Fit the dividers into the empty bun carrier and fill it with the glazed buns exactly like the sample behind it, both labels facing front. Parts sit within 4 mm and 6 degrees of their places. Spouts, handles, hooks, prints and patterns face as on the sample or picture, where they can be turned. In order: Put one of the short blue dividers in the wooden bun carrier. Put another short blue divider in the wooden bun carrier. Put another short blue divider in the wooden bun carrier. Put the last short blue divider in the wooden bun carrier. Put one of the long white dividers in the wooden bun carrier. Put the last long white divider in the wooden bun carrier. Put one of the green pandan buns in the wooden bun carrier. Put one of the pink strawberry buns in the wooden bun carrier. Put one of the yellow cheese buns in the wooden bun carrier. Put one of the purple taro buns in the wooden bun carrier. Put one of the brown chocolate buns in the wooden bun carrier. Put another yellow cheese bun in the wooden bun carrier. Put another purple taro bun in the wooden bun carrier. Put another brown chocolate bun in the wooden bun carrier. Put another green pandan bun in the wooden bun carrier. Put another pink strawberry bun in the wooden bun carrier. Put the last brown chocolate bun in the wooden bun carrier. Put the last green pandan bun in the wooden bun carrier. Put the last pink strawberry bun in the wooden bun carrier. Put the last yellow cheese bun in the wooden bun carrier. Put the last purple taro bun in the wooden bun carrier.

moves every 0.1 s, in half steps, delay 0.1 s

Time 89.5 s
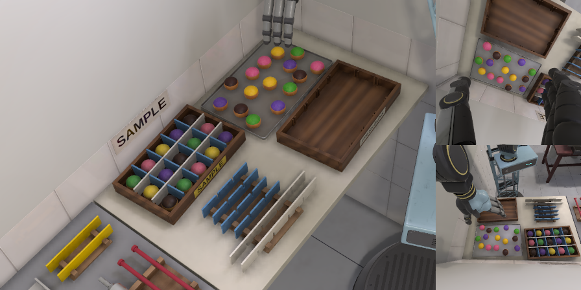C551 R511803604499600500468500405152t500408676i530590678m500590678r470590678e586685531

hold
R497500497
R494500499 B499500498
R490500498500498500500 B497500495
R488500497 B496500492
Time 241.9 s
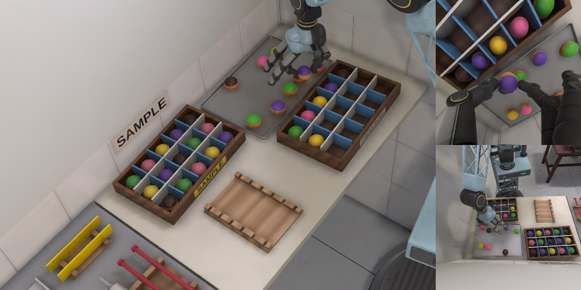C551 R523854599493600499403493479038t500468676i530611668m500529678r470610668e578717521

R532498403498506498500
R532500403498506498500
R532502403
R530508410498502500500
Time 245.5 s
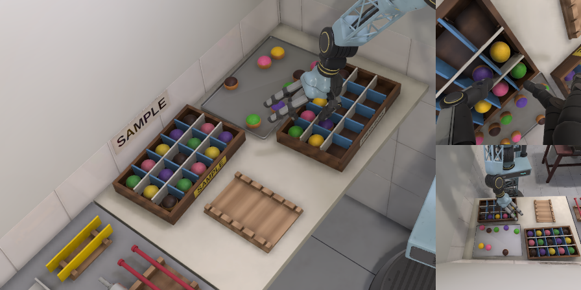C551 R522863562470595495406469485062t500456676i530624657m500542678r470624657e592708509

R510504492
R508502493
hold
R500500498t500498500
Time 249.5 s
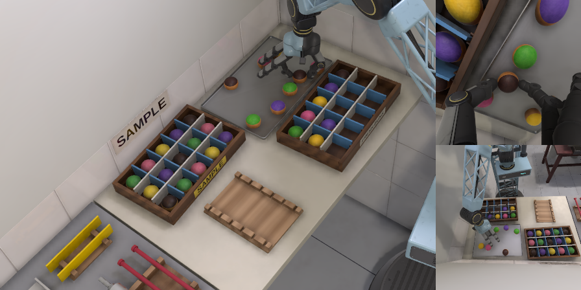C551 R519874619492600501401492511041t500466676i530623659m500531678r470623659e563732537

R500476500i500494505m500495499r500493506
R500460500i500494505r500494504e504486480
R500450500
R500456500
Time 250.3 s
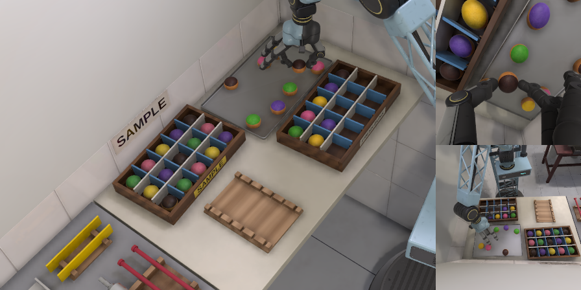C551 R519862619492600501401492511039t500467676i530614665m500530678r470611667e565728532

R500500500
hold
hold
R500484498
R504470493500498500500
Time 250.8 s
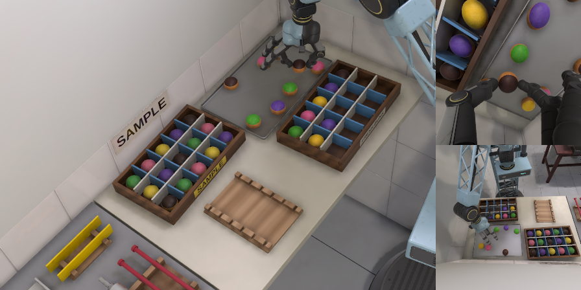C551 R519862619492600501401492511039t500467676i530611668m500530678r470610668e566727532

R516460473500494500500
R532464450498490498500
R544472430500486498500
R551486417500484498500
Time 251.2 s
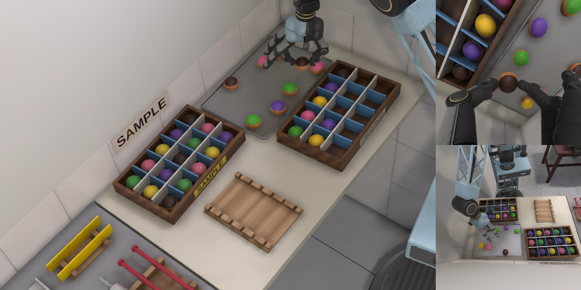C551 R524854611493600500400493505039t500467676i530611668m500529678r470610668e573719524

R554496412498484498500
R552500411498484498500
R552502411498482498500
R552502411498484498500
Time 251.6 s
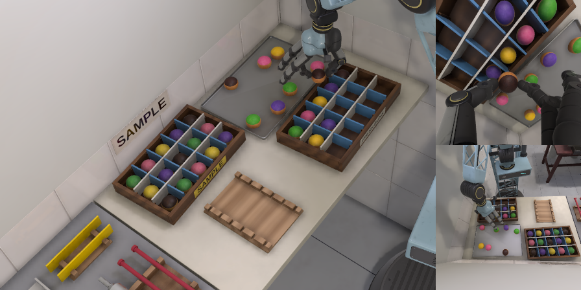C551 R535854593493600500400493493039t500467676i530611668m500529678r470610668e586711513

R548508421498488498500
R540516431498492498500
R526520455
R513520476
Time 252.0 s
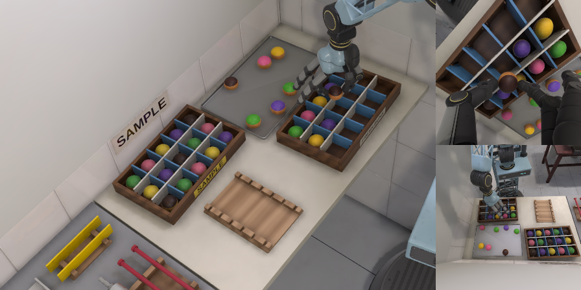C551 R545856577494600500401494485039t500467676i530611668m500529678r470610668e594707507

R506514491
hold
hold
hold
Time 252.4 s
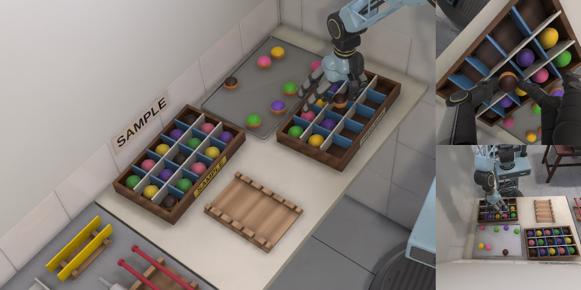C551 R546858575495600499401495485038t500467676i530611668m500529678r470610668e593707507

hold
R502514500t500501500m500498500
R502526500t500499500m500500501
R500526500m500501500
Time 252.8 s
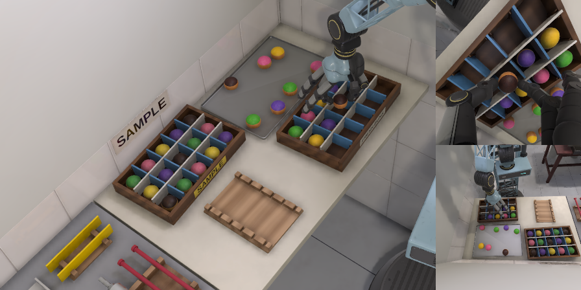C551 R546861575495600499401495485039t500467676i530611668m500530678r470610668e592708508

R500516500t500499500
Rt500498500i500501499m500502499r500501499
R500498500t500497500i500505497m500504500r500505497
R498486500499500506500t500496500
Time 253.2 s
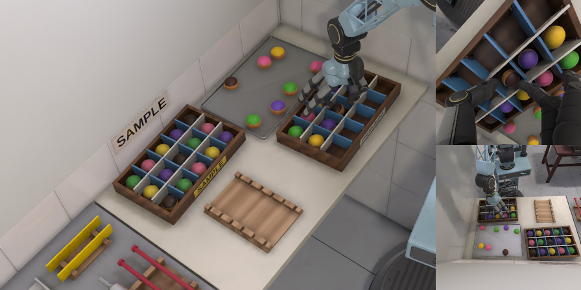C551 R546863575495600499401495485042t500466676i530612667m500531678r470611667e590708509

R492478498499500514500t500496500i500503498
R482480496497500524500t500499500i500504497r500504497
R472488496495500530500i500506495r500506495
R472494498496500528500i500507494r500508494
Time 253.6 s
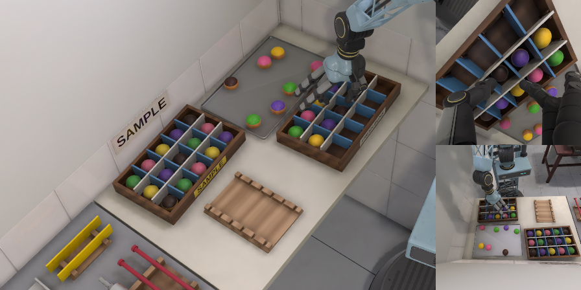C551 R542859574480598497403480485047t500463676i530618663m500533678r470617663e597707509

R476496497497500524500i500506495r500507495
R484498497i500504496
Rr500501499
Rr500501499
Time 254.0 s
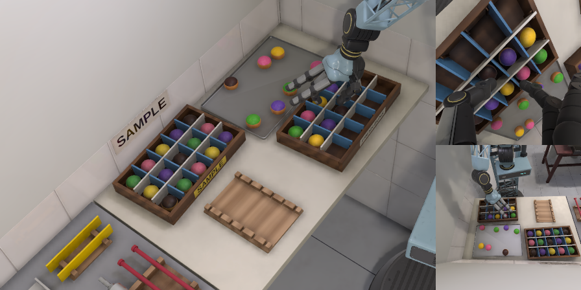C551 R539859574470595496406470486046t500464676i530622660m500533678r470623659e599706511

Ri500505496r500502498
Ri500505496
hold
Rr500503497
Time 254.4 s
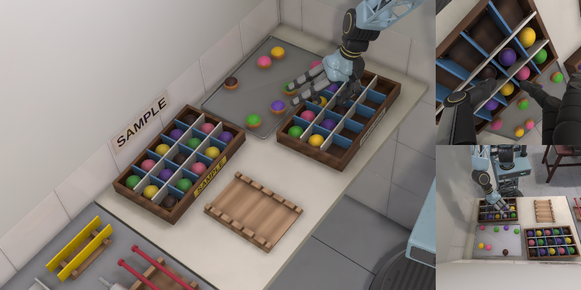C551 R539859574470595496406469486046t500464676i530624658m500533678r470623659e599706511

hold
Rt500498500m500502500
R506504493t500495500m500506500
R511510488t500492500m500509500
R511514488
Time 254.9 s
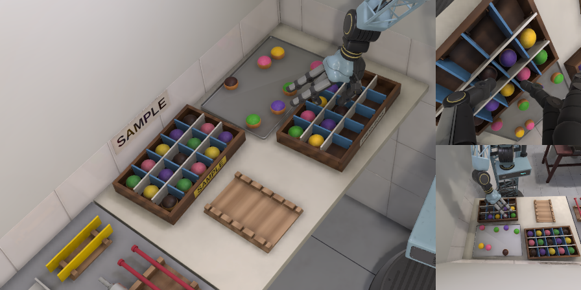C551 R540860572470595496406469486054t500460676i530625657m500538678r470622659e599706511

R506514493e491504502
R502514498e489504504
R498512500e490504508
R495506503e492504508
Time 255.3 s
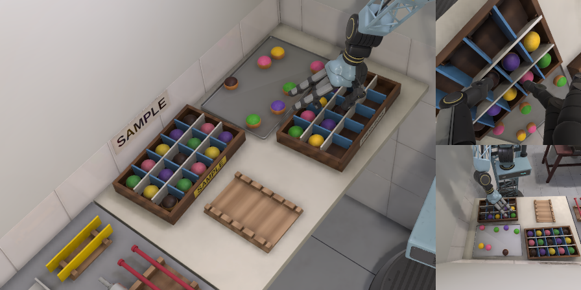C551 R541863572470595496406469486063t500456676i530625657m500542678r470622659e598707511

R489502506e490504506
Rt500499500
hold
R500500500500500502500t500498500
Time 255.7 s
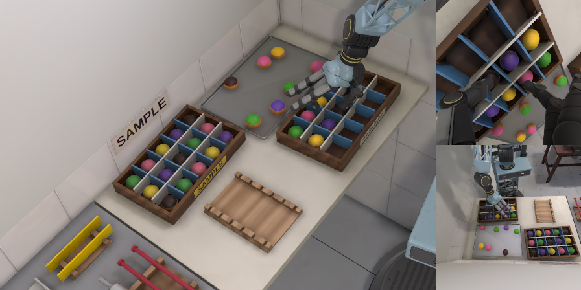C551 R539863572470595496406470486063t500456676i530625657m500542678r470622659e596707512

hold
hold
R497482503t500499501
R492466510
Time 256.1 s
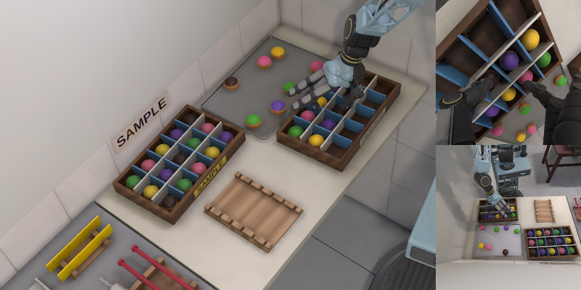C551 R539862573469595495406469486064t500455676i530624657m500542678r470622659e597707512

R472462533501500494500
R448470558501500488500t500501500
R429484579501500484500
R426494584504500482500
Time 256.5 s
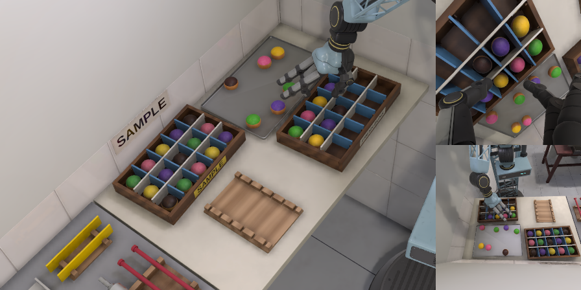C551 R529855583476597496404476486064t500455676i530625657m500542678r470622659e590710514

R426500586504500482500
R426506584504500482500e407552539
R434524576503500484500e409556539
R446540560503500488500e422556538
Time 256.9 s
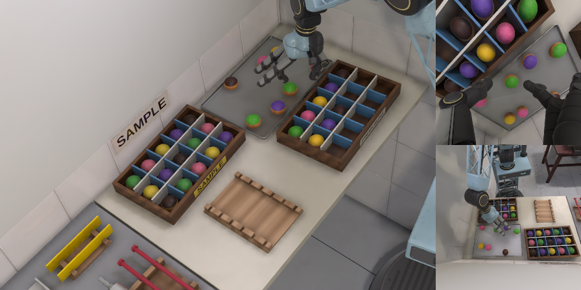C551 R514857601490599498402489485064t500455676i530625657m500542678r470622659e571721523

R470544534503500495500
R490536510
R500518498
R502506500
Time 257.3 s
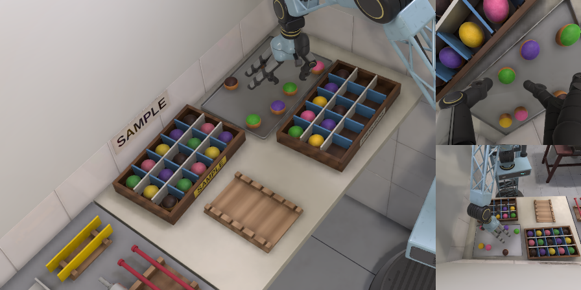C551 R510865605492600499401492485064t500455676i530625657m500542678r470622659e564726527

hold
R500500498500500500500
R500500498
hold
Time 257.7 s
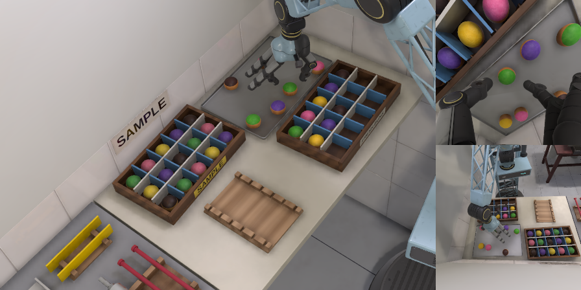C551 R510865605492600499401492485064t500455676i530625657m500542678r470622659e564726527

hold
R500508500t500504500m500497500r500502498
R500520500t500505500m500495500
R502532500t500505500
R502538500t500505500m500495500
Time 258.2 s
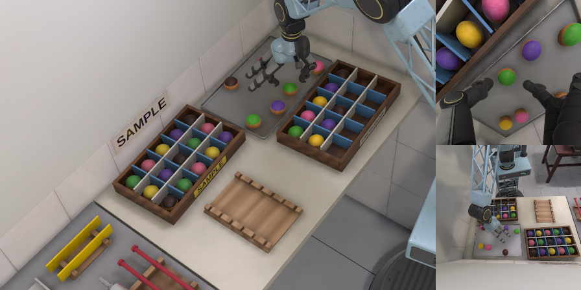C551 R510868605492600499401492485058t500458676i530625657m500540678r470622660e562728529

R500532500t500505500m500495500
R500522500t500506500m500495500
R500510498t500506500m500495500
Rt500506500m500495500
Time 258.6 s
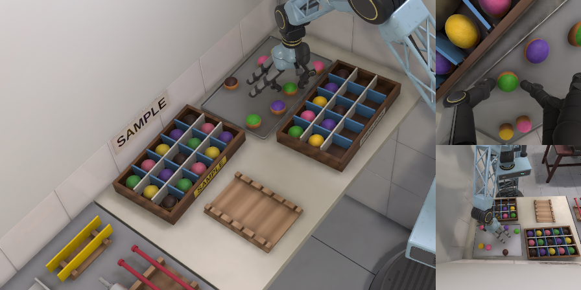C551 R511874605492600499401492485048t500463676i530625657m500534678r470621660e561730531

Rt500506500m500495500
Rt500501500m500499500
Rt500503499i500498502m500495499r500501499
R500498500i500496504r500499501
R500488500t500504499i500494505m500494499r500498502
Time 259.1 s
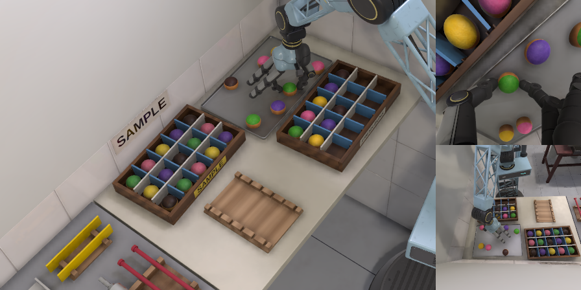C551 R510874605492600499401492485042t500466676i530624657m500532678r470621660e561730531

R500476500r500498502
R500460500i500496503r500498502
R500452502t500504499i500495504
R500456500
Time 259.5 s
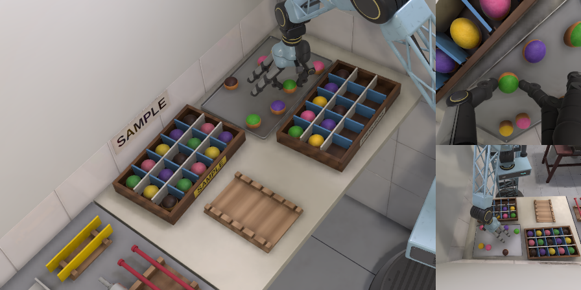C551 R510868605492600499401492485040t500467676i530618663m500531678r470618663e564727528

R500472500i500495503r500499500
R500486500
Rr500498501
Ri500498501r500494504
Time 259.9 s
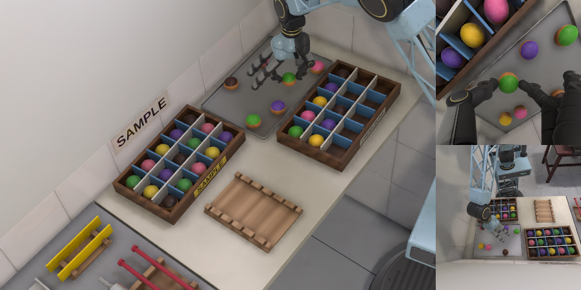C551 R510862605492600499401492485040t500467676i530612667m500530678r470616664e565725527

hold
hold
R500486500
R504472499
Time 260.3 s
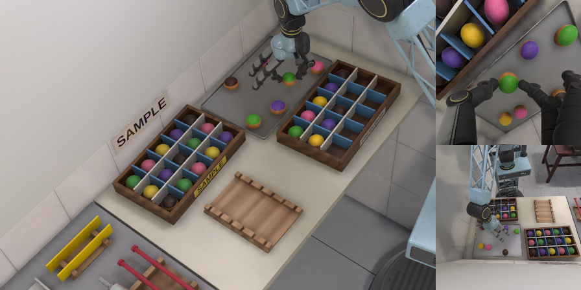C551 R510862605492600499401492485039t500468676i530611667m500530678r470611668e565725526

R526460492
R553460481500500498500e536468469
R576472472
R585488466
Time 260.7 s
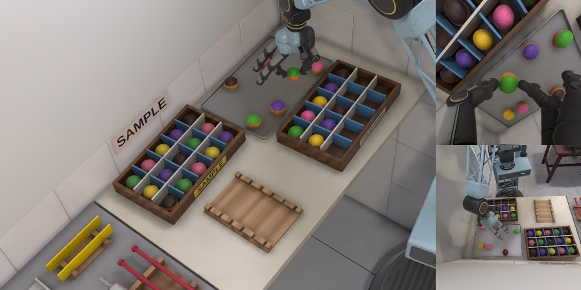C551 R516855604492600499401492485039t500468676i530611667m500530678r470610668e570721523

R594496465498500498500
R596498466
R594500465
R591504467501500496500
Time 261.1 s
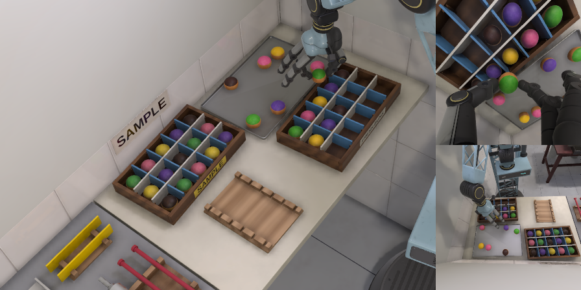C551 R538854595493600499401493485038t500468676i530611667m500530678r470610668e586712515

R583510469m500495499
R572516473
R547520484
R525520491
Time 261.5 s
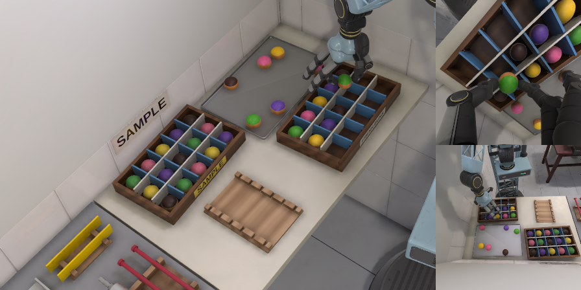C551 R555856589494600500401494485038t500468676i530611667m500529678r470610668e593708512

R507514497
R502504500
hold
hold
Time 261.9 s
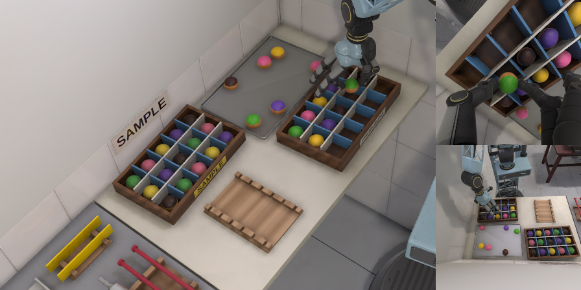C551 R557859589495600500401495485038t500468676i530611667m500529678r470610668e593709513

hold
R500514500t500502500m500498500
R500526500t500499500m500501500
R500526500
R500516500t500499500m500501500
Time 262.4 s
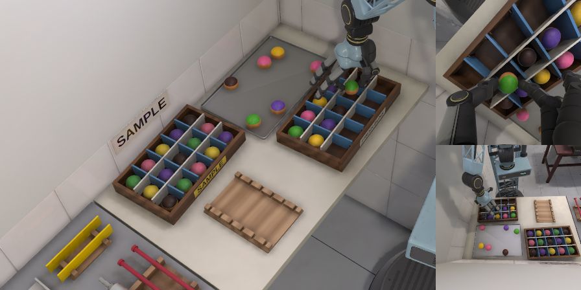C551 R557862589495600499401495485039t500468676i530611667m500530678r470610668e590710515

Rt500499500i500501499m500501500r500501499
R500498500500500502500t500497500i500506496m500504500r500506496
R498486500499500506500
R494478499497500512500i500506496r500506496
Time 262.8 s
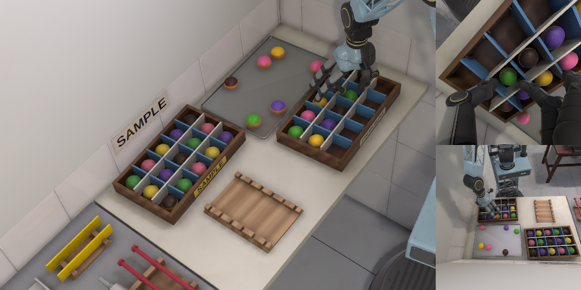C551 R556863589494600499401494485042t500466676i530613666m500532678r470613666e591710515

R482480496495500523500i500506496m500501500r500506496
R473488494495500532500i500506495r500506495
R472492498495500530500i500506495r500506495
R476494497497500522500r500504496
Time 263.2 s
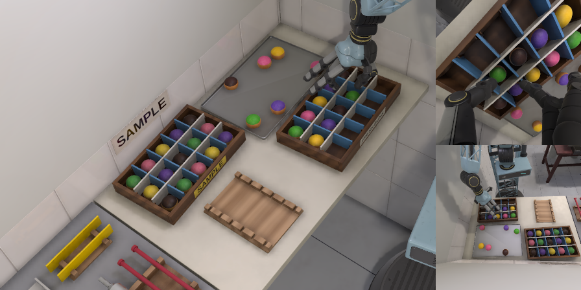C551 R552859588477597496404477485046t500464676i530621660m500534678r470620661e598708517

R484498499499500512500r500503497
Ri500502499r500502498
R500500500500500502500
hold
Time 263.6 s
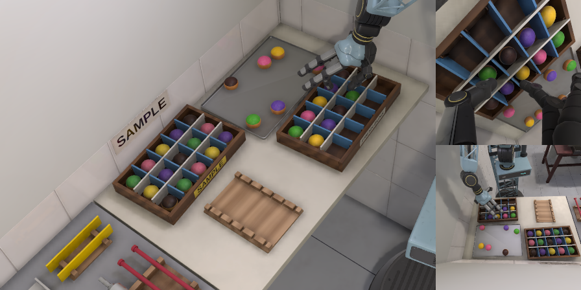C551 R549859588470595496406470485046t500464676i530625657m500534678r470624657e599708517

hold
Ri500502498
hold
hold
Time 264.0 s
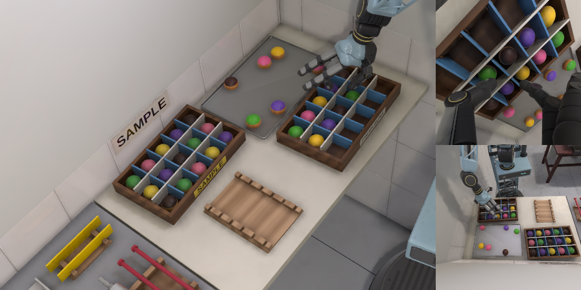C551 R549859588469595496406469486046t500464676i530623659m500534678r470624657e599708517

hold
hold
R505506497t500497500m500503500e492502500
R511514496t500493500m500506500
R509516496t500491500m500509500
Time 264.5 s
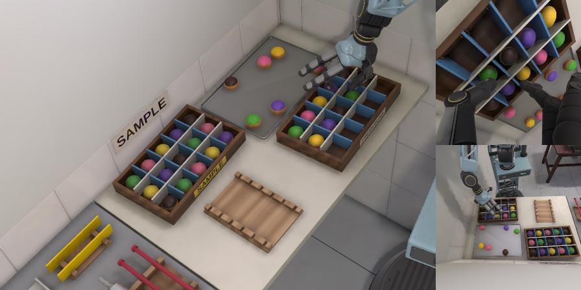C551 R550860587469595496406469486050t500462676i530623659m500536678r470624657e598709518

R507514497
R502512498m500504500
R500510500
R494506501
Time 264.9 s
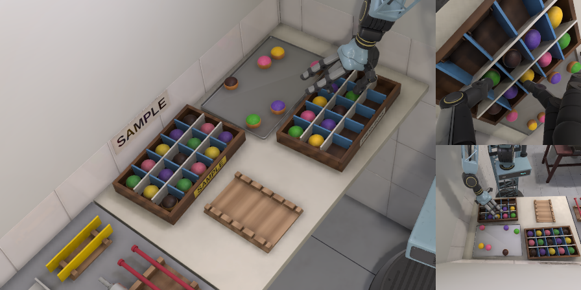C551 R551863587469595496406469486063t500456676i530623659m500542678r470624657e597709519

R489502502
hold
R496502501
hold
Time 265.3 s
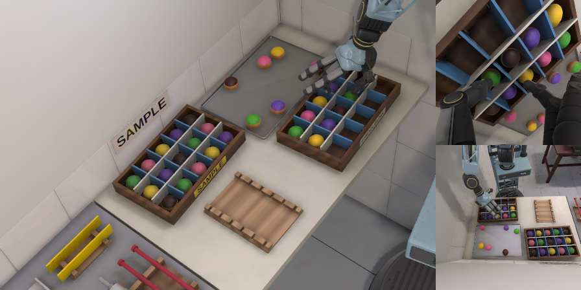C551 R549863587470595496406469486063t500456676i530623659m500542678r470624657e596710520

hold
R500486500
R499472506500498500500t500499500
R492464527500490498500
R481468549501482494500
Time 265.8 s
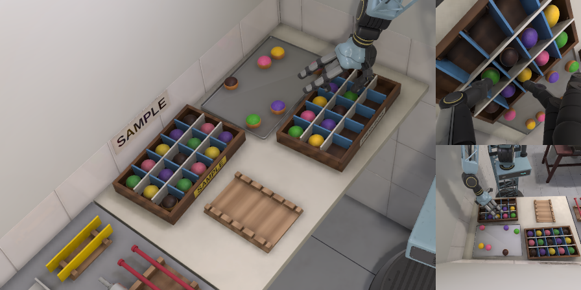C551 R549859588470595495406470484063t500455676i530623659m500542678r470624657e597709518

R476478564502474490500
R475488566503470488500
R475496568503468488500
R473500568505468489500
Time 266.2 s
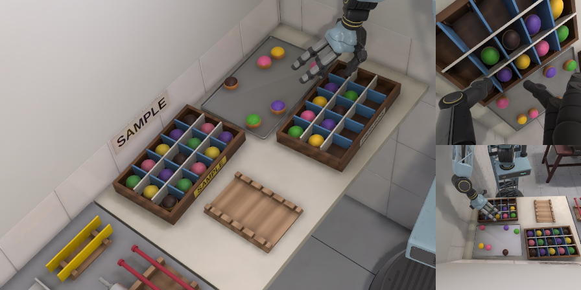C551 R544855601478597492409477466064t500455676i530623659m500542678r470624657e590714526

R473500568506468491500
R473500568506468491500
R475506568506468491500
R475514566508468492500
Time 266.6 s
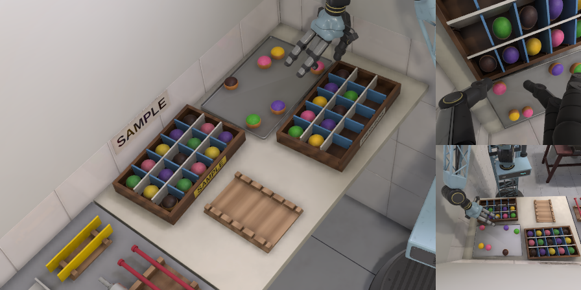C551 R539855616488599491419485443064t500455676i530623659m500542678r470624657e582721536

R478528554508472492500e462536535
R483540541508478493500e463536531
R489542522505488497500
R501532506
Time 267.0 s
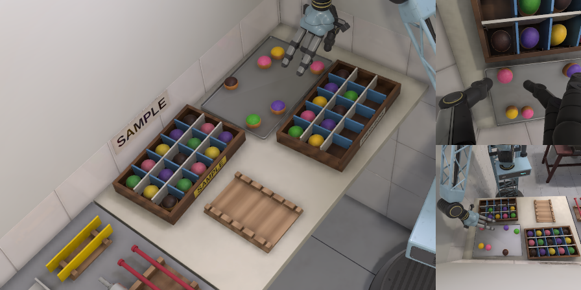C551 R534862627495600494431492428064t500455676i530623659m500542678r470624657e575729544

R502516500
hold
hold
hold
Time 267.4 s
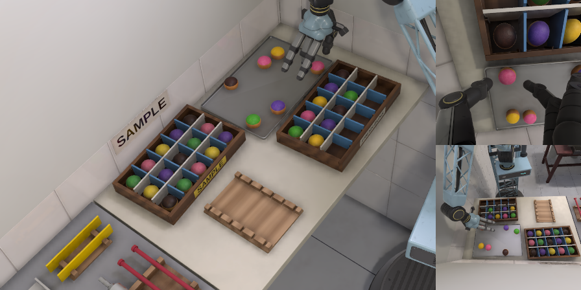C551 R534865627495600494431492428064t500455676i530623659m500542678r470624657e574729544

hold
hold
R500508500t500504500i500502498m500496500
R502518500t500505500m500495500
R502530500t500505500m500495500
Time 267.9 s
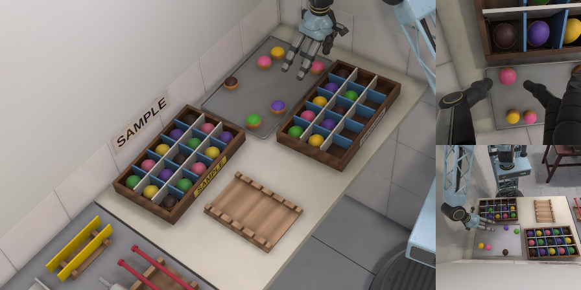C551 R534866627495600494431492428061t500456676i530623659m500541678r470624657e574730545

R500536502t500505500m500495500
R500530500t500505500m500494500
R500520500t500505500m500494500
R500510500t500505500m500494500
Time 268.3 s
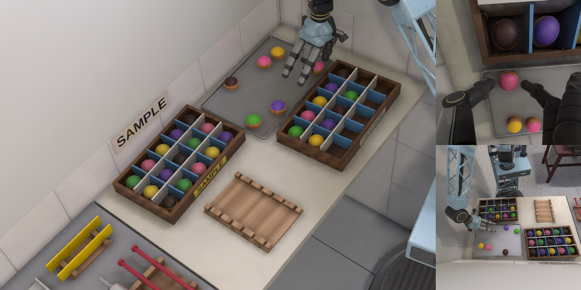C551 R535873628495600494431492428050t500461676i530622659m500534678r470624657e573733548

Rt500505500m500494500
Rt500505500m500494500
Rt500501499m500498499
Rt500503499i500500499m500495498r500497503
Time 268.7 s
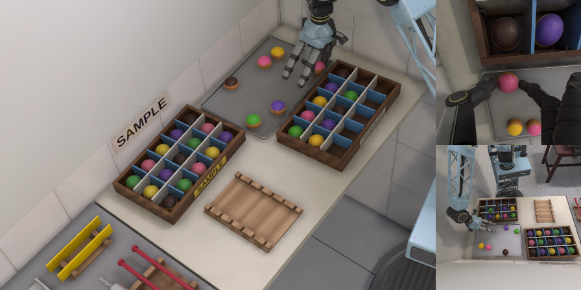C551 R534874628495600494431492428041t500465676i530622659m500530679r470624657e572733548

R500498500i500498502r500494505
R500488500t500504499i500497502m500494499r500493506
R500474500i500498501m500495499r500492506
R500460500r500492506
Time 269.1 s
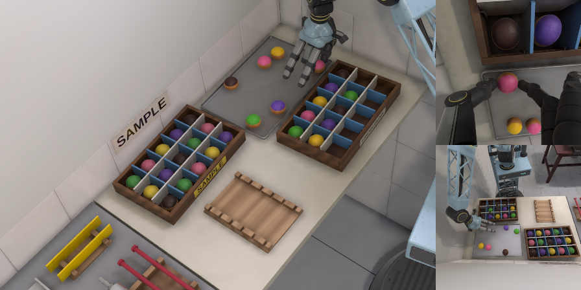C551 R534871628494600494431492428040t500465676i530616665m500529678r470618663e573732547

R500452500i500501499
R500458500
R500470498
R500486500
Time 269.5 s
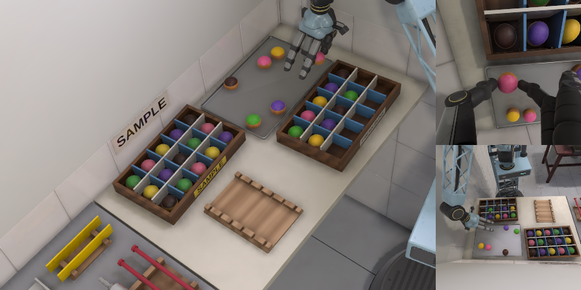C551 R535863628494600494431492428040t500466676i530612667m500529678r470612667e576728544

hold
R500500500r500499501
hold
hold
R500484500500502500500
